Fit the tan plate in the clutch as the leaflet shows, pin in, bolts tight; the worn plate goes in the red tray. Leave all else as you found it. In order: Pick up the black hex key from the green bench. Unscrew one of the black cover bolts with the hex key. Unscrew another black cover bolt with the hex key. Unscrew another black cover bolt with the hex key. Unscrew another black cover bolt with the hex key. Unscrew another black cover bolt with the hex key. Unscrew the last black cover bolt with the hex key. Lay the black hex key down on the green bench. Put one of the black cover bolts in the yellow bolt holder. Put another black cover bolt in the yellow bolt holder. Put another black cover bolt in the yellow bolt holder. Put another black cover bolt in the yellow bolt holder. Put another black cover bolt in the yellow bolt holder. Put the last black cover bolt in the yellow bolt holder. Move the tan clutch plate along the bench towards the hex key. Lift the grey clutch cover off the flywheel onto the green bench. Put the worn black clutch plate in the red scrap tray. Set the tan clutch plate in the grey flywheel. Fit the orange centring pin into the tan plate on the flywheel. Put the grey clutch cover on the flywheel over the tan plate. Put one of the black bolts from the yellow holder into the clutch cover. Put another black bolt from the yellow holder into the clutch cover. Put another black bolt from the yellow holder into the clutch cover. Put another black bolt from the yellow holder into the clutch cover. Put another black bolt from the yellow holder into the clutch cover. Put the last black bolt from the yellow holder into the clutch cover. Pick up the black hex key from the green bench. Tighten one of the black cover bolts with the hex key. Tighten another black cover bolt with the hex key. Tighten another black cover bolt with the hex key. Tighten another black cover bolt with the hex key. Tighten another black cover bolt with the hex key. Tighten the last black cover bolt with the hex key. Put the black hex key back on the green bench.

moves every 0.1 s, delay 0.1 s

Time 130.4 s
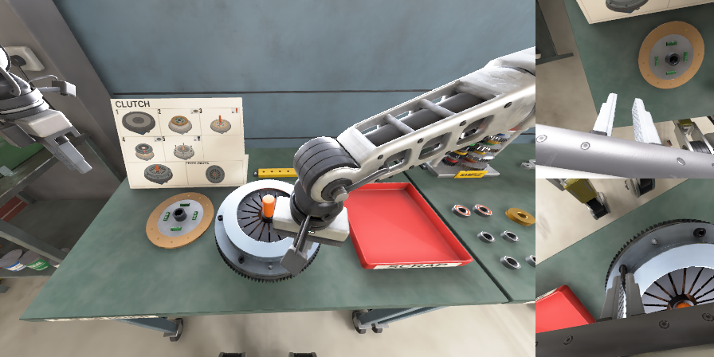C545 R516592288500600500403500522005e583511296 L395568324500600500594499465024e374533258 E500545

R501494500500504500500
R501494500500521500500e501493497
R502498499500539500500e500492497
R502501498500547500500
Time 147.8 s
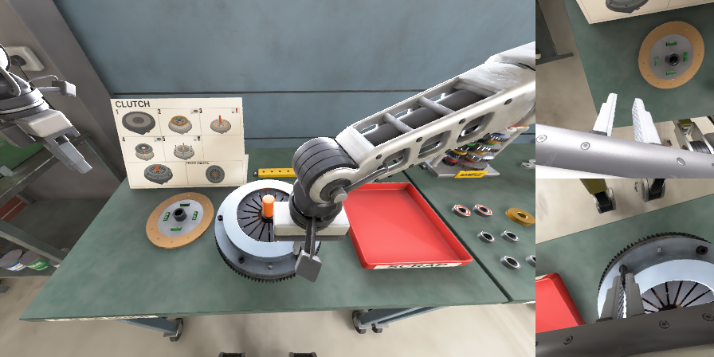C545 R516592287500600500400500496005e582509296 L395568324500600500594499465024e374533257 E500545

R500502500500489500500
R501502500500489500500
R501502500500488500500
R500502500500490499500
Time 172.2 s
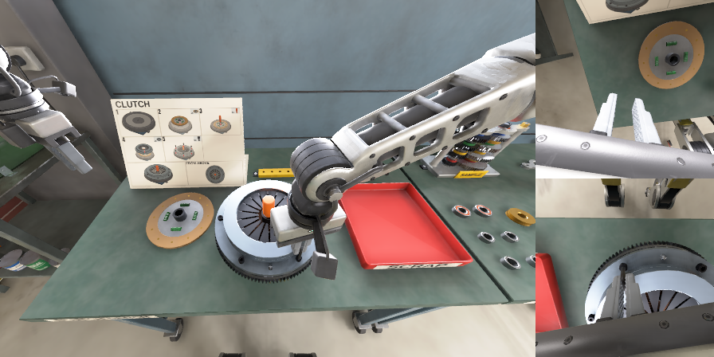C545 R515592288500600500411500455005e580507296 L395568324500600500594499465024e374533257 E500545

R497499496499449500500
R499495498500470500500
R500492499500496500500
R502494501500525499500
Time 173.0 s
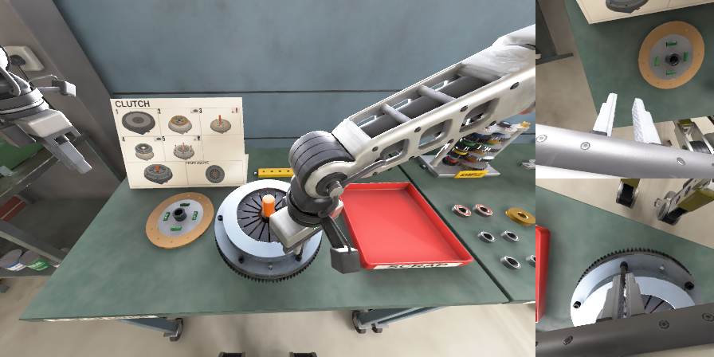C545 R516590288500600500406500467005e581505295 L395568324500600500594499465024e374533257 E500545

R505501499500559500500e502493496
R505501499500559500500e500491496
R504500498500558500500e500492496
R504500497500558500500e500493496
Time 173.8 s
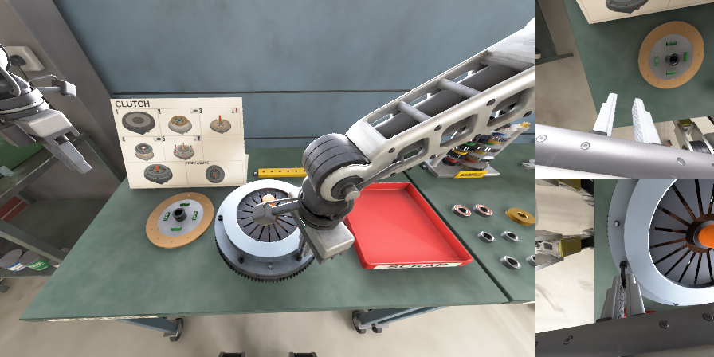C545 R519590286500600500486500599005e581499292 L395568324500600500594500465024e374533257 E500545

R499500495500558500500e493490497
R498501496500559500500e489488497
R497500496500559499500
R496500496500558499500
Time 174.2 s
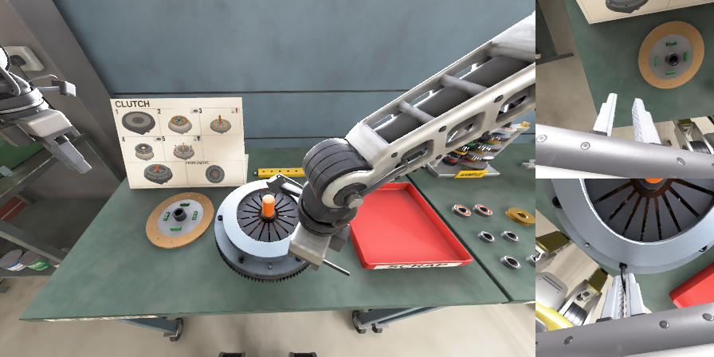C545 R518590284499600500568500574005e577494291 L395568324500600500594500465024e374533258 E500545

R495500498501558500500
R495501499501559500500e487489497
R496501500500559500500e486488496
R495500501500559500500e486489496
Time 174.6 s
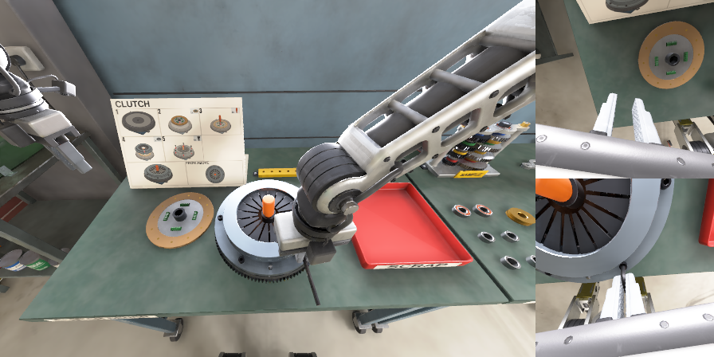C545 R516591283500600501600500495005e571490290 L395568324500600500594500465024e374533257 E500545

R495500502500558500500e486489496
R496500503500558500500e486489495
R497500504500555500500e487489494
R499500502500534500500
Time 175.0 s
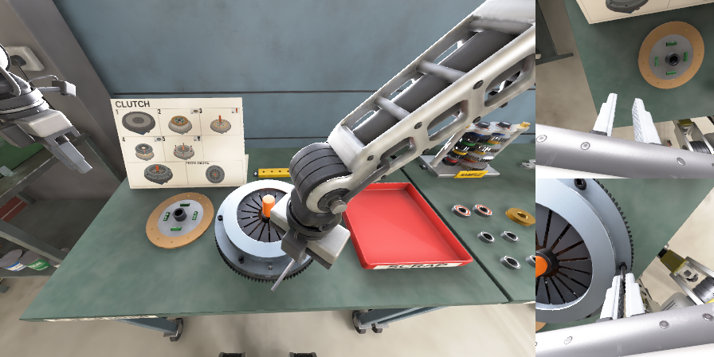C545 R514591284500600501560500420005e565485287 L395568324500600500594500465024e374533257 E500545

R499500501500512500500
R500500500
hold
R500500500500499500500
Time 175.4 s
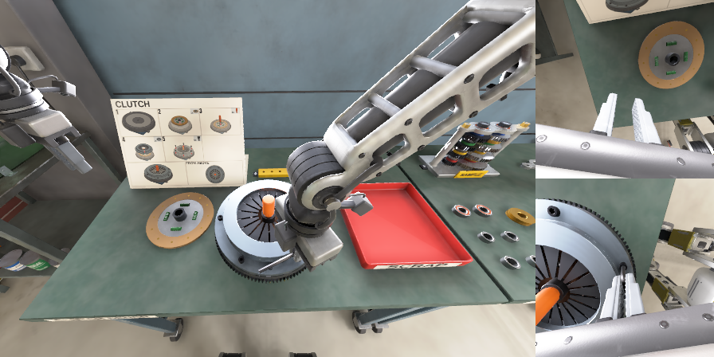C545 R514591285500600500542500409005e564484287 L395568324500600500594500465024e374533257 E500545

R500501500500498500500
R500503500500496500500
R500504500499495500500
R501503499499491500500
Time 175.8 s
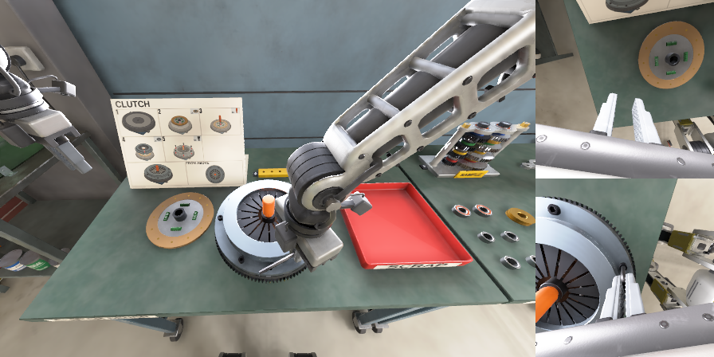C545 R514591285500600500546500411005e564485288 L395568324500600500594500465024e374533257 E500545

R500500500501502500500
hold
hold
hold
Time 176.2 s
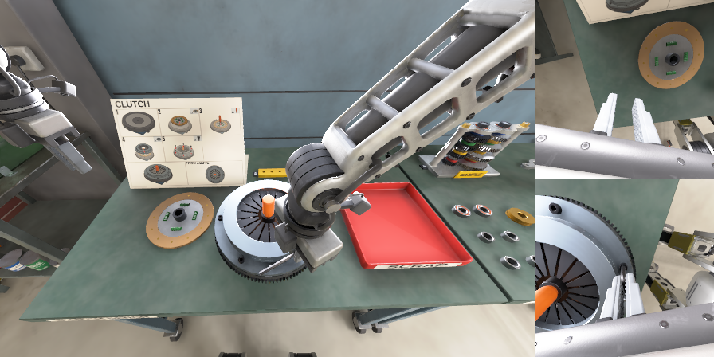C545 R514591285501600501545501411005e564485287 L395568324500600500594499465024e374533257 E500545

hold
hold
R500497500499500501500
R500495500498500501500
R499498500499502501500
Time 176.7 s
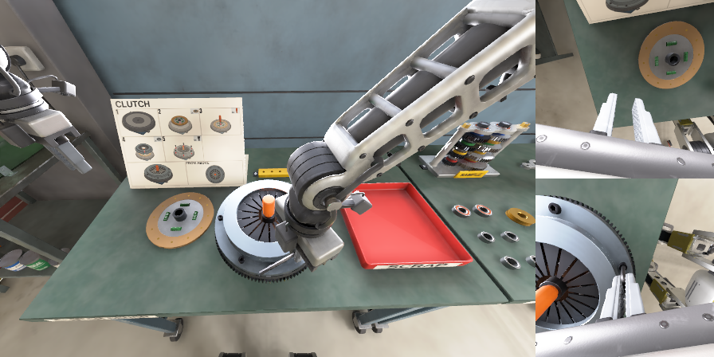C545 R514591285500600500545500411005e565485287 L395568324500600500594499465024e374533257 E500545

R498502500499504501500
R499502500499503501500
hold
hold
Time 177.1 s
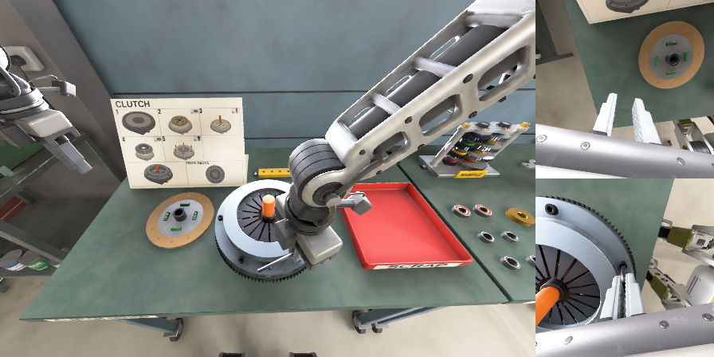C545 R514591285498600499542499409005e566485287 L395568324500600500594499465024e374533257 E500545

hold
R500501500501500500500
R500502500
R500502499501494500500
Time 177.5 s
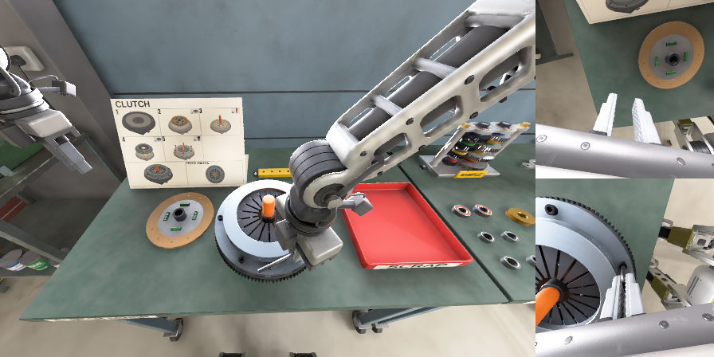C545 R514591285498600499542500409005e565485287 L395568324500600500594500465024e374533257 E500545

R500501499500488500500
R501501498499485500500
R501501498499485500500
R500501498500485500500
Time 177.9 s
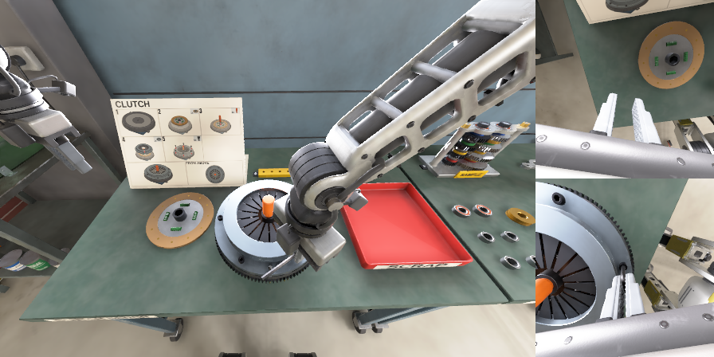C545 R514592284499600499559500419005e566486288 L395568324500600500594499465024e374533257 E500545

R500501498500486500500
R500501498499490501500
R500501499499493501500
R500501499499495500500
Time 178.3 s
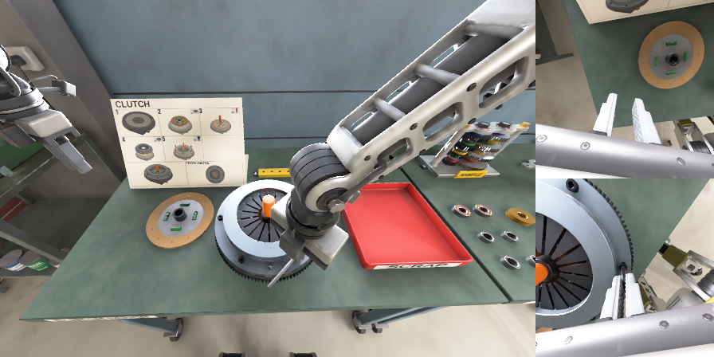C545 R514591284499600499572500430005e568487289 L395568324500600500594500465024e374533257 E500545

R500501499500495500500
R500501499500495501500
R500501499499495501500
R500501498499492500500
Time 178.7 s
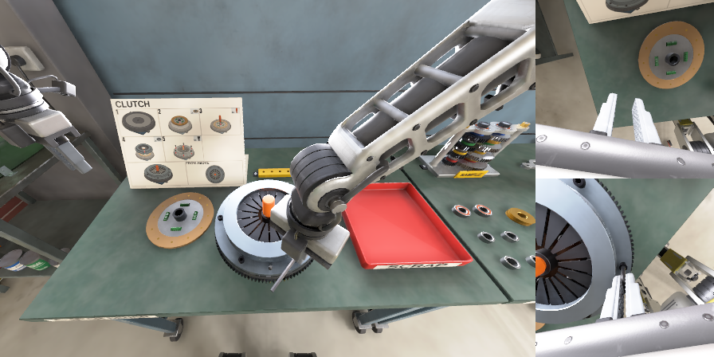C545 R514591284499600499577501436005e568488289 L395568324500600500594500465024e374533257 E500545

R500500500500501500500
hold
R500500500500502500500
hold
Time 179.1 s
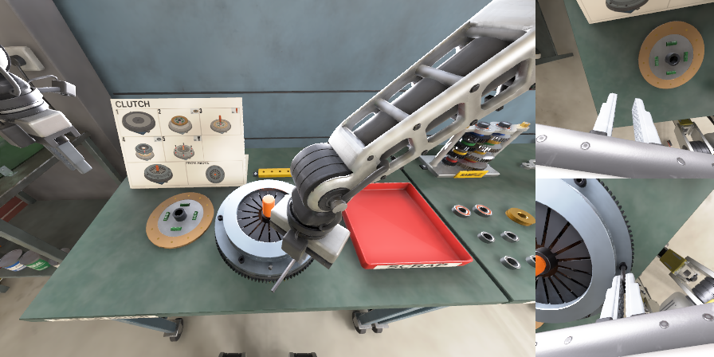C545 R514591284499600500577501436005e568488289 L395568324500600500594499465024e374533257 E500545

hold
R500501500500502500500
R499502500499503500500
R500503499499501500500
R500503499499498500500
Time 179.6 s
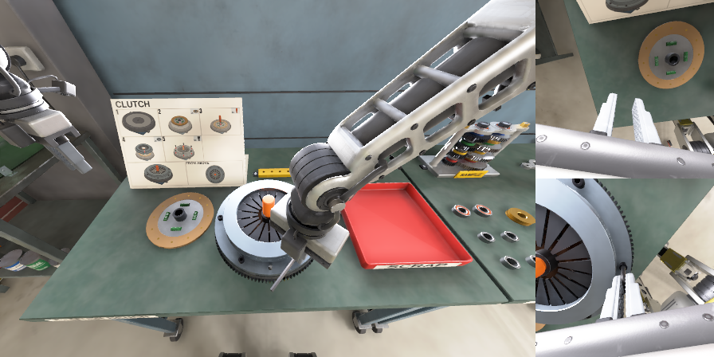C545 R514592284499600499575500434005e568488289 L395568324500600500594500465024e374533258 E500545

hold
R500503499499499501500
hold
hold
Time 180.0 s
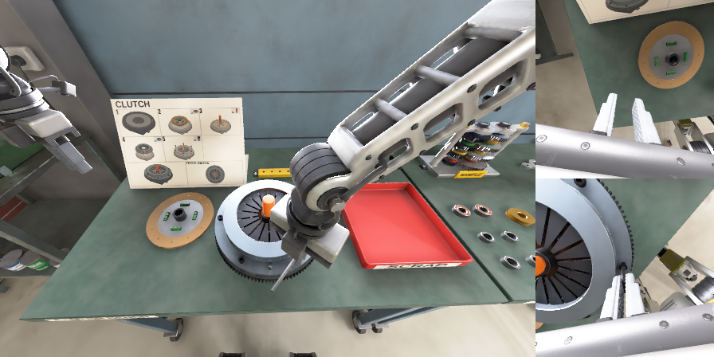C545 R514591284499600499576500435005e568488289 L395568324500600500594500465024e374533258 E500545

R500499499
R500495499
R500497500501502499500
R500501501502504499500
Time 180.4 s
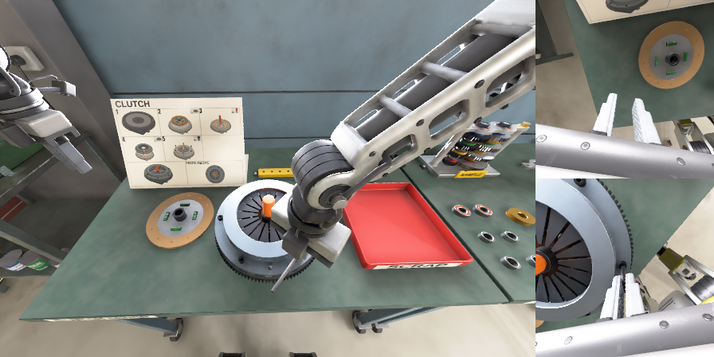C545 R514590284499600499576500435005e569488289 L395568324500600500594500465024e374533257 E500545

R499502501501503499500
hold
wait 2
R501501500
hold
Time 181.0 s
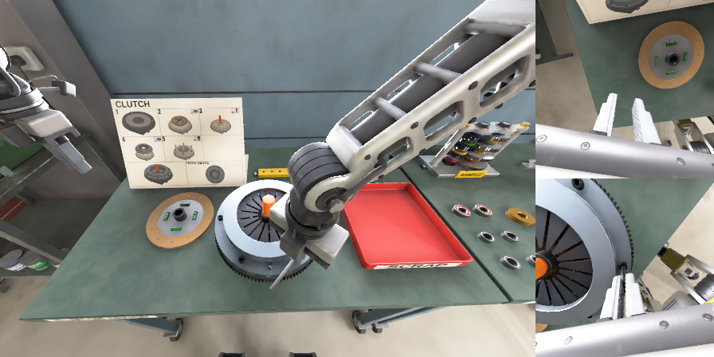C545 R514591284500600500574500433005e567487289 L395568324500600500594500465024e374533257 E500545

R501501500500494500500
R501501499500488500500
R501501499500486500500
R501501499500485500500
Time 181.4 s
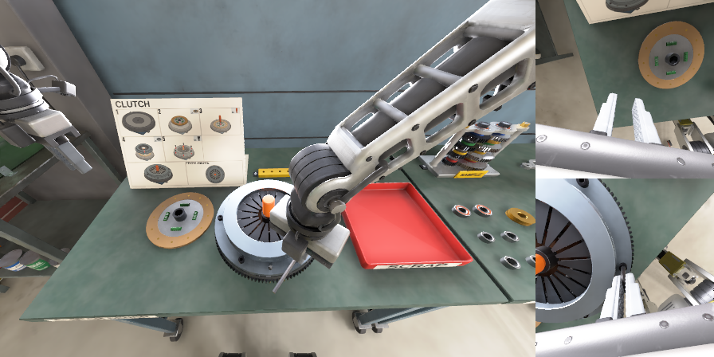C545 R515591284500600500580500439005e568488289 L395568324500600500594499465024e374533257 E500545

R501501499499485500500
R501501499499485500500
R501501499500485500500
R501501499500485501500
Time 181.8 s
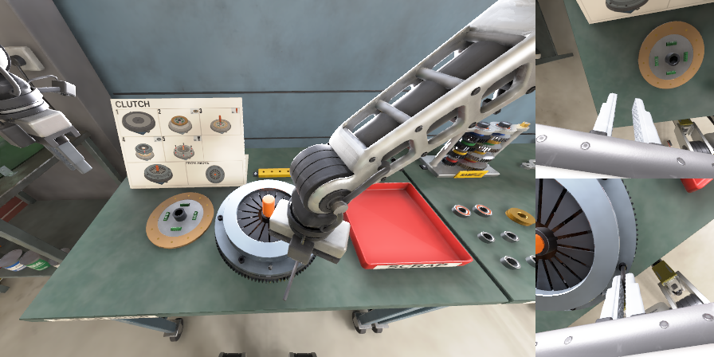C545 R515591284500600500592500461005e570490290 L395568324500600500594500465024e374533257 E500545

R501501499499485501500
R501501500499486500500
R501501500500486500500
R502501500500485500500
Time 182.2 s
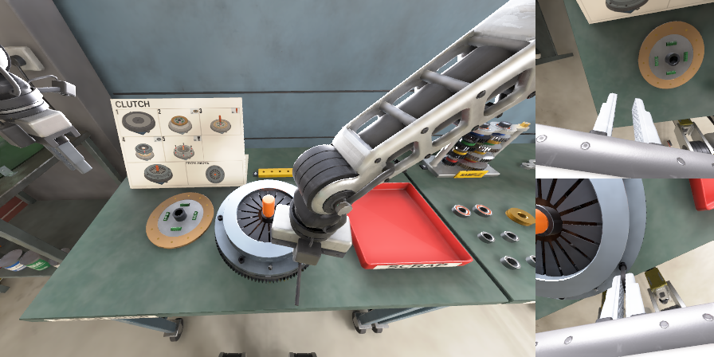C545 R516591283500600500599500483005e572491291 L395568324500600500594499465024e374533257 E500545

R502501500500485500500e501501500
R502501500500485500500
R502501500500486500500
R502501500500486500500
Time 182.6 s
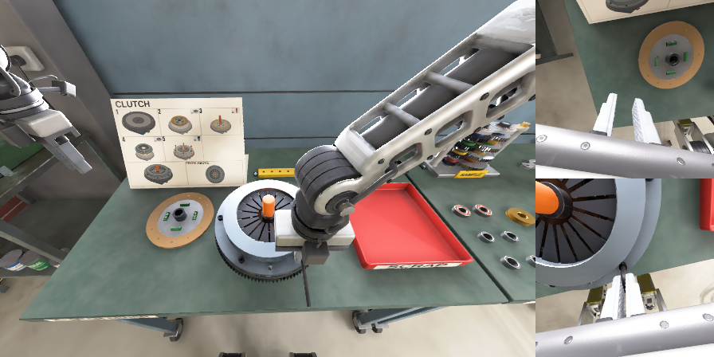C545 R516592283500600500600500506005e573492291 L395568324500600500594499465024e374533258 E500545

R502501500500485499500
R502501500500485499500
R502501500499486500500
R502501500499486500500
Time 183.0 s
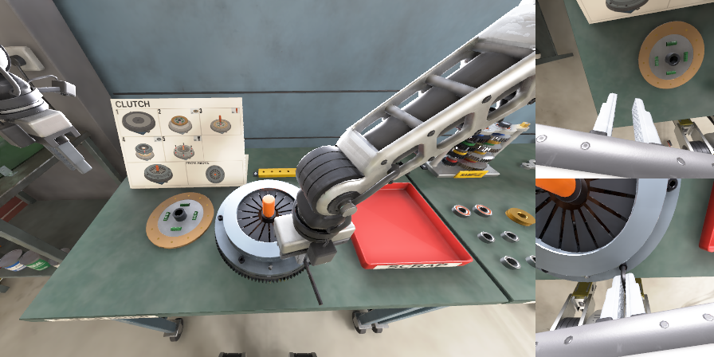C545 R517592283500600500596500528005e575493291 L395568324500600500594499465024e374533257 E500545

R502501500500485499500
R502501500500485499500
R502501501500486500500
R502501501499486500500e502501500
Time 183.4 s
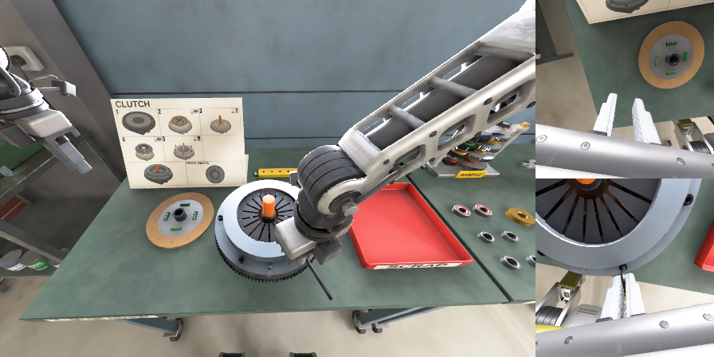C545 R517592284500600500587500549005e576495291 L395568324500600500594499465024e374533257 E500545

R502502501499485500500
R502502501500487499500
R501502500500496499500
R501503500500504500500
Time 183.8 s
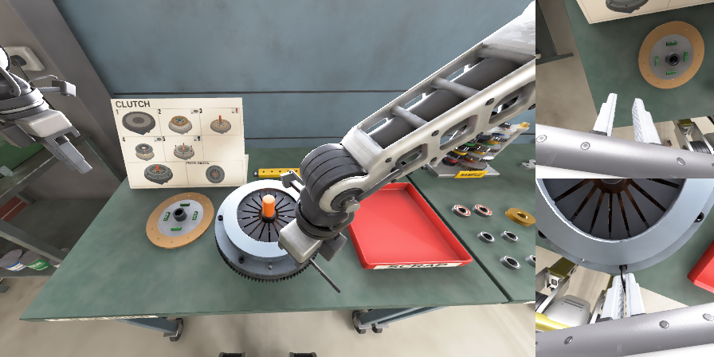C545 R518592284500600500576500565005e576495291 L395568324500600500594499465024e374533258 E500545

R501503500500505500500
hold
R501503500
hold
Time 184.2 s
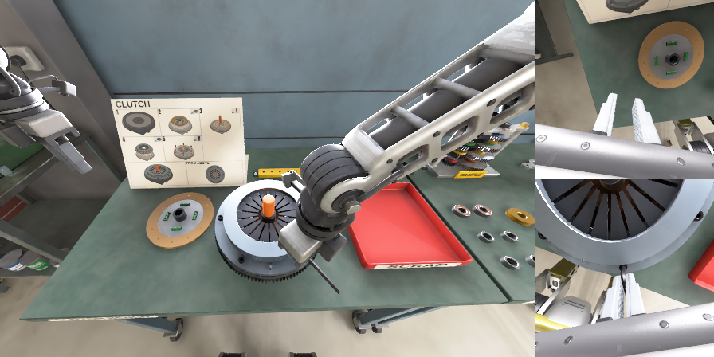C545 R518592284499600500579501561005e577495291 L395568324500600500594499465024e374533258 E500545

R501502500
R501499500
R501495500499501499500
R500496499497503497500
R499500499495504496500
R499502499496503497500
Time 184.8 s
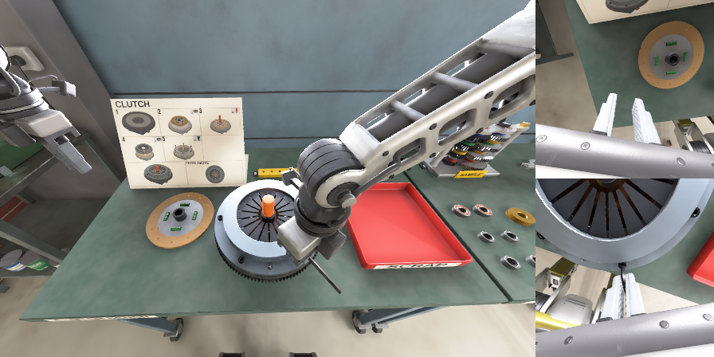C545 R518590284502600497581500559005e576494291 L395568324500600500594500465024e374533258 E500545

hold
hold
R500501500
R500502501500499500500
R501502501500494500500
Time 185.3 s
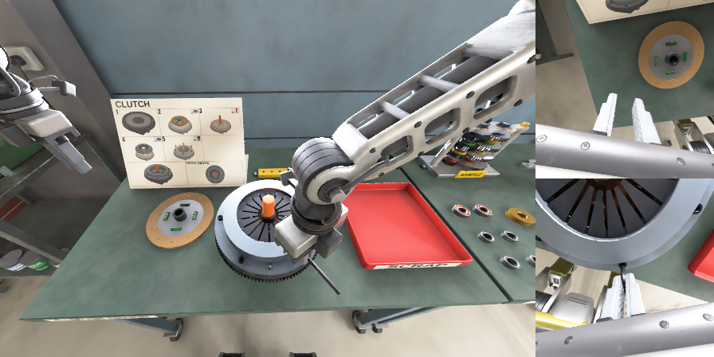C545 R518591283504600494582500558005e575496292 L395568324500600500594500465024e374533257 E500545

R501501501500488500500
R501501501500486500500
R501501501500485500500
R502501501500485500500
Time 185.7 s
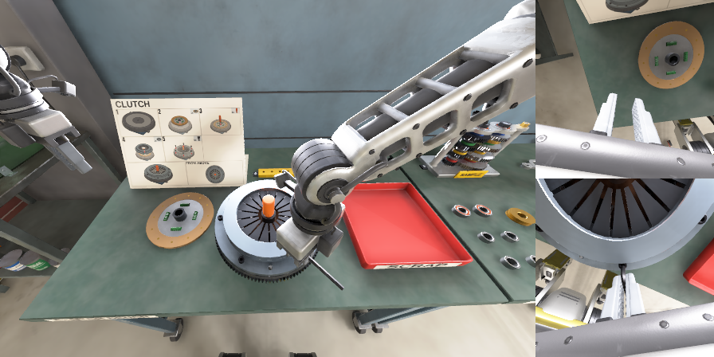C545 R518591284505600495571500571005e575497293 L395568324500600500594500465024e374533257 E500545

R502502501500485500500
R502502501500485500500e499500500
R501502501500485500500
R501502502500485499500
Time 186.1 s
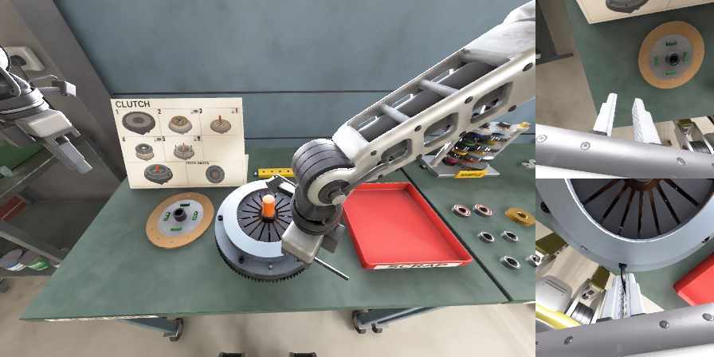C545 R519591284505600496556500583005e576497293 L395568324500600500594500465024e374533258 E500545

R501502502500485499500
R502502502500485500500
R502502502500485500500
R502502502500485500500
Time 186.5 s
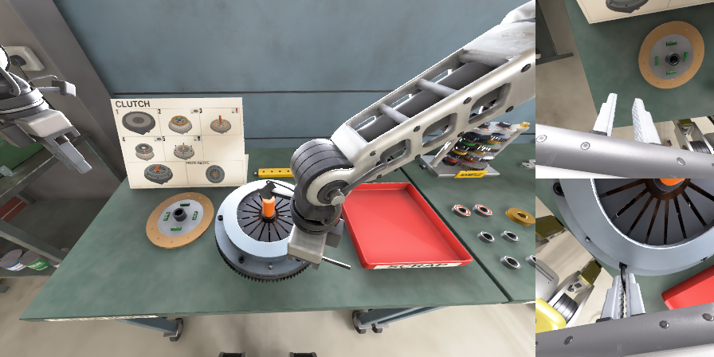C545 R519591285506600498536500593005e576498293 L395568324500600500594499465024e374533258 E500545

R501502502500485499500
R501502502500485499500
R501502502500485500500
R501502502500485500500
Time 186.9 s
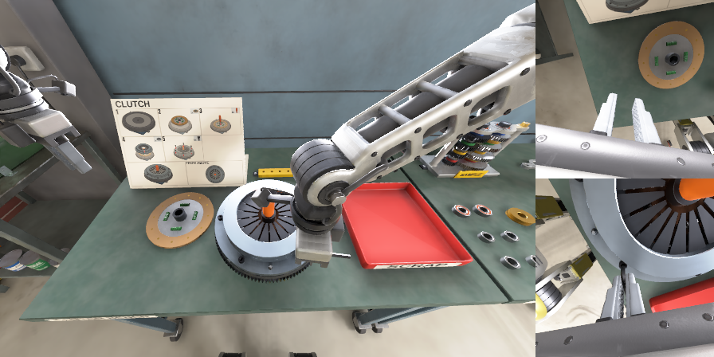C545 R519591286507600499511500599005e577499294 L395568324500600500594499465024e374533258 E500545

R500502502500485500500
R500502502500485500500e497498500
R500502502500486500500
R500502502501489499500
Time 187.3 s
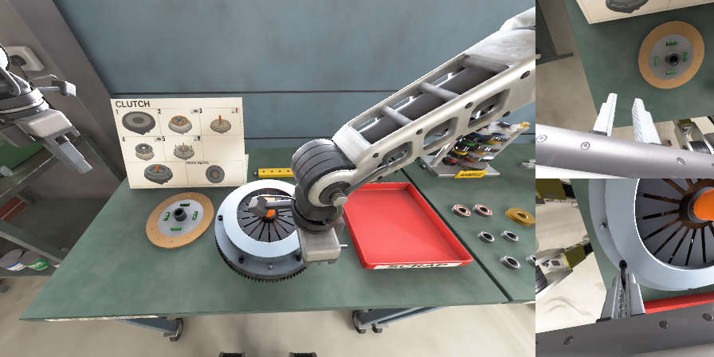C545 R519591286506600500489500599005e577499293 L395568324500600500594500465024e374533258 E500545

R501502501501493499500
R501502501500494500500
R501502501500495500500
R501502501500495500500
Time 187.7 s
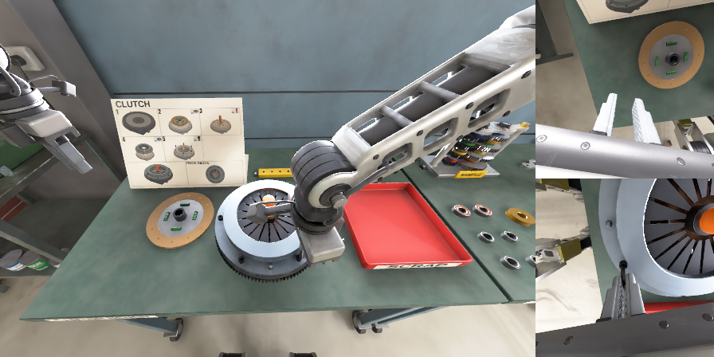C545 R519591286506600501478500598005e577499294 L395568324500600500594499465024e374533258 E500545

R501502501500494499500
R501502502500491499500
R500502502500488499500
R500502502501486500500
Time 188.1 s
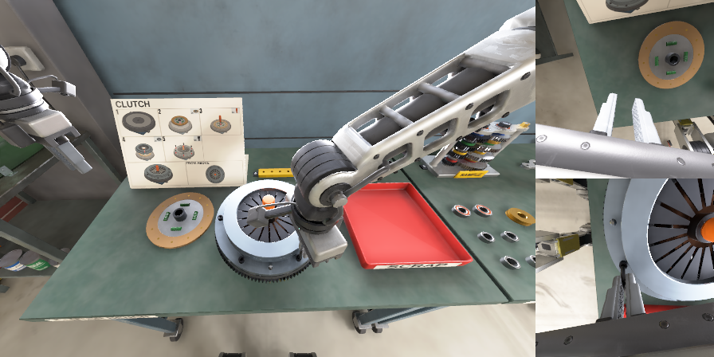C545 R519591287506600502469500595005e577499294 L395568324500600500594499465024e374533258 E500545

R500503502501486500500
R501503501500495500500
R501504501500504499500
hold
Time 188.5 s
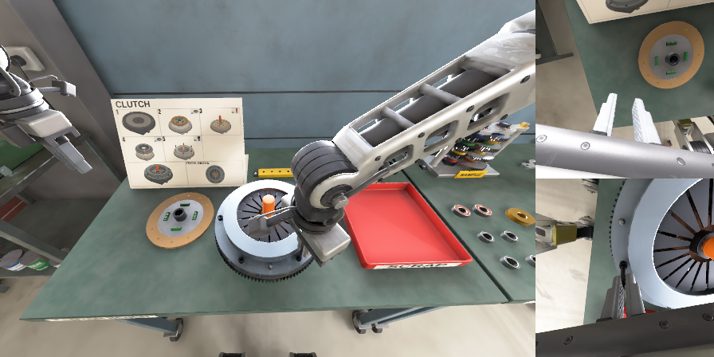C545 R519591287505600503455500589005e577500294 L395568324500600500594500465024e374533258 E500545

hold
R501501501500501500500 L506500498499499496500
R501498501 L514499495497498492500
R501492500 L521497492496497488500
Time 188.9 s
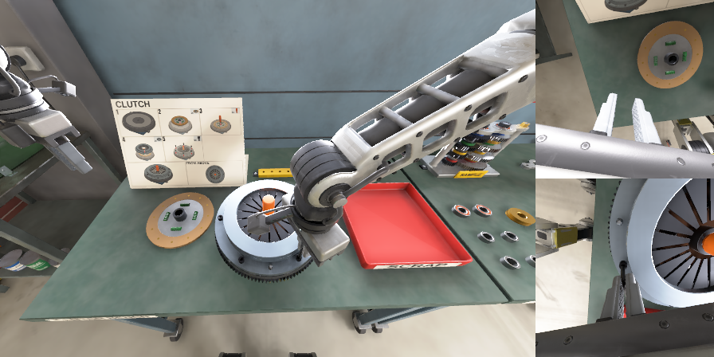C545 R519591287506600502458500591005e577500294 L396568323503600499594497466024e374533257 E500545

R500484500 L528496490495496484500
R500475500 L534495487494495480500
R500470500500501500500 L538494486493494477500
R500474500500509500500e505484488 L539493486493494476500
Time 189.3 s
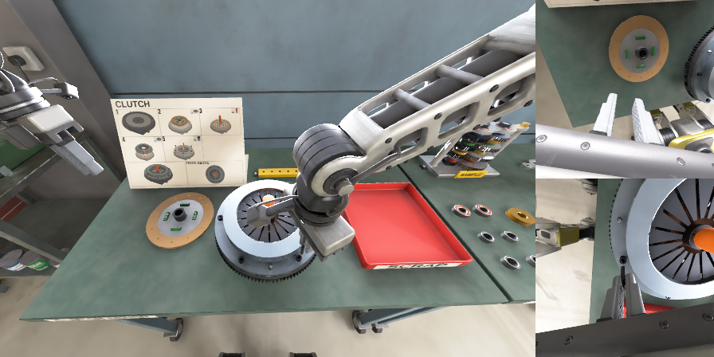C545 R519585287506600503458500591005e580497291 L408566319526596493592473472024e374533256 E500545

R499479501500520500500 L539493486494494476500
R494477503500533500500 L539492486495494476500
R488473507500542500500 L539492487495494475500
R477474514500547500500e480481494 L538492487496494475500
